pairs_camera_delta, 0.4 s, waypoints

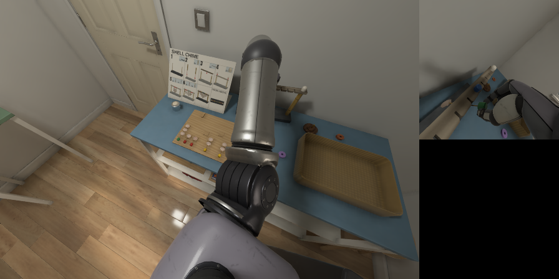R 303 -271 712, 13 41 90, 97 13 -20, 4, tips 13 28 105, 13 52 106, 5 37 58, -8 35 51. Base. Head -55 58. Camera 1491, 0 -53 -85

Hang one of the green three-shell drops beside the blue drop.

position x=+6 y=-19 z=+14 rotation rx=+0.4 ry=-0.7 rz=-0.2 grip=-4 thumb thumb_x=+1 thumb_y=+6 thumb_z=-1 index index_x=+1 index_y=-6 index_z=-2 middle middle_x=+0 middle_y=+0 middle_z=+0 ring ring_x=+0 ring_y=+0 ring_z=+0 | base forward=+0 left=+0 turn_left=+0.0
